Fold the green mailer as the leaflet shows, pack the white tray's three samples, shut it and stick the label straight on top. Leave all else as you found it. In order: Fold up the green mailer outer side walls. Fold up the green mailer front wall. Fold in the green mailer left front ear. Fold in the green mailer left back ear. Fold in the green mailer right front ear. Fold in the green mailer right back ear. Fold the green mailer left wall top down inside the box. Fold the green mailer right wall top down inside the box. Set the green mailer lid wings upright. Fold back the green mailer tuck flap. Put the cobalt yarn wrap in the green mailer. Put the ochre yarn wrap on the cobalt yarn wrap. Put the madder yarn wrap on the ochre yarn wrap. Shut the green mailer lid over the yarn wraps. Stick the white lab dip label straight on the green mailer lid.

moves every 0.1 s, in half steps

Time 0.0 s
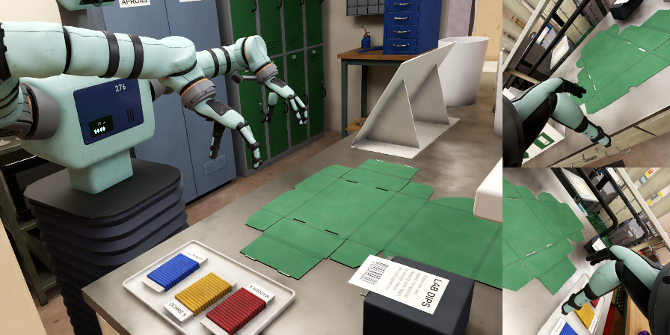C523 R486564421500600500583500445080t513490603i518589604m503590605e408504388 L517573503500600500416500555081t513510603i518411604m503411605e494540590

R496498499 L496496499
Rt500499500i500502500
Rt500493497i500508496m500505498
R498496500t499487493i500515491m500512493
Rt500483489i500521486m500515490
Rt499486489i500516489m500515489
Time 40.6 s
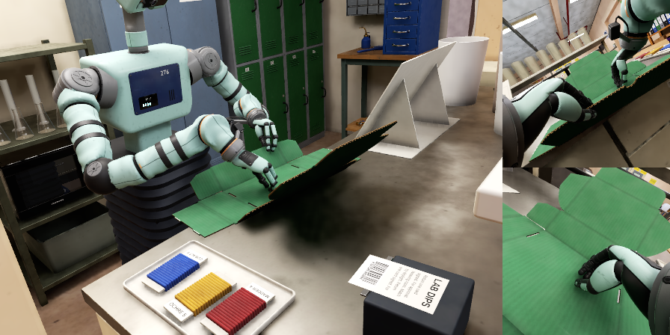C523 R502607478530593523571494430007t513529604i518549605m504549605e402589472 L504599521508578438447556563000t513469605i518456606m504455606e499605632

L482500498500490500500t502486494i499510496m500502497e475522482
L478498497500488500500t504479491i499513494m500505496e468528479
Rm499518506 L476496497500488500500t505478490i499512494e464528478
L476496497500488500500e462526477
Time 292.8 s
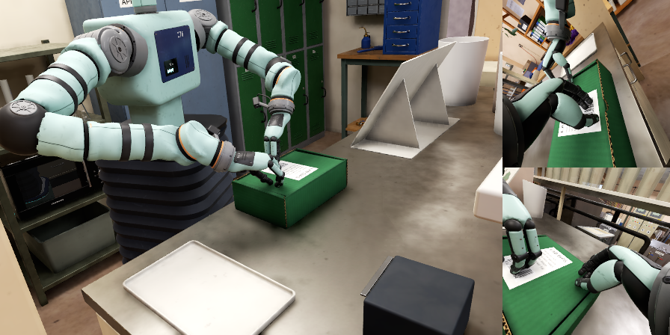C523 R504589446541584536588474460005t513530604i518549605m504548605e400538412 L507590476503600499531500595020t512476605i518442606m504444606e519553570

Li499500500m499499500
Li499501500
L500498502m499501500
Li500502500m500501500
Lm500502499
Rt496497501 Li500502499
Rm499503502 L500500502500502500500t500503500i500499499m500499499
L500504502500506500500
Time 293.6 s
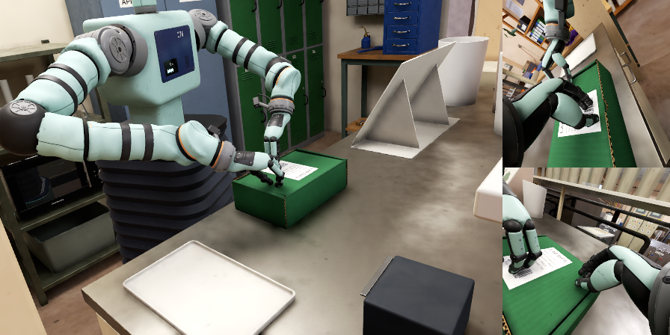C523 R504589446541584536588474460005t513530605i518549605m503548605e400538412 L507590476503600499532500595020t512477605i518445605m503444605e519553570

Rt496497500 L500508502500508500500t500504500i500496500m500496500
L500506502502508498500t500504500i500495500m500496500
L500506502502510498500t500505500i501493500m500495500
L498506502500510500500t500507500i501491501m501494501
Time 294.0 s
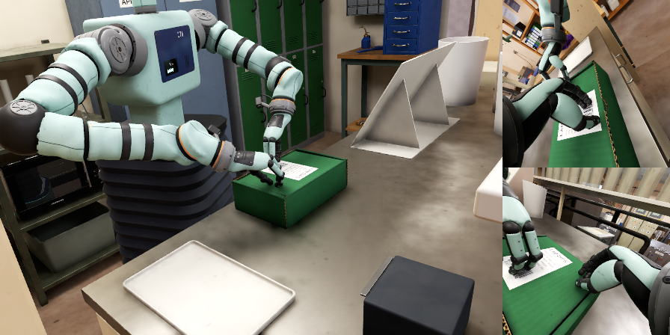C523 R504589446541584536588474460006t512530604i518549605m503548605e400538412 L507591476503600500538499592025t513480604i517443604m503441604e519552569

L498506502500510500500t500507500i501490501m501493501
L500506500500510500500t500510500i501488501m501491501
L500506500500508498500i501488501m500491501
L500506500500508498500i500485501m500489501
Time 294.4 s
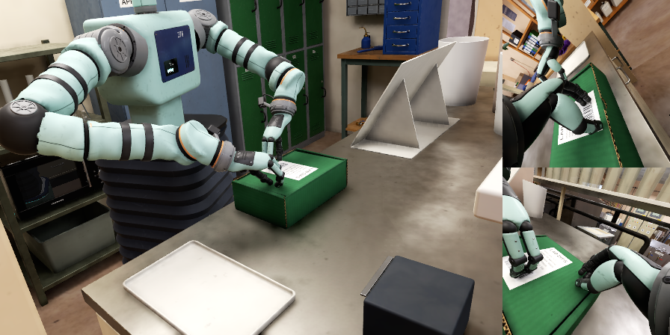C523 R504589446541584536588474460006t512530604i518549605m503548605e400538412 L507591476504600498545500589041t512489604i518437605m504435605e519552569

Rm500504501 L498506500500510498500i500486500m500490501
L498506498502510498500t500502501i500484500m500490501
L504506493502508500500t500502500i500487499m499492500
L516506485
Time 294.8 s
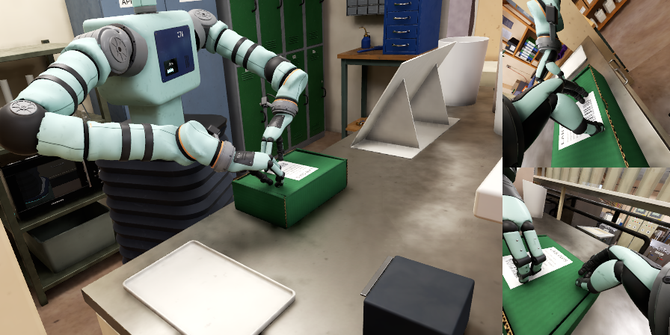C523 R504589446541584536588474460005t512531604i518549605m503550605e400538412 L507591475503600498550500586056t514492605i518421604m504427604e519552567

Rt498496501 L526504477i500496500m499494501
Rt500502499i500498499m500499500 L533504472t499494500i500506501m500502501
Rt501506498i500496499m500498499 L533504472t500490500i500511502m500506501
Rt501509497i500494498m500497499 L533504472t500488499i500512501m499507500
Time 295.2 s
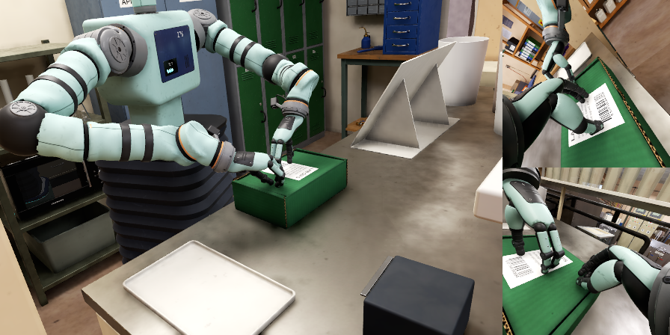C523 R504590446541584536588474460001t513534603i518546604m503550604e400539412 L513590469503600498551500586047t514487604i518426606m504429605e517549561

L535504473
L535506473t500497500i499506500
Ri499498499 L535506473501498496500t499510501i498501500m500498501
Rt500493502i500503501m500499501 L534506475i498500500
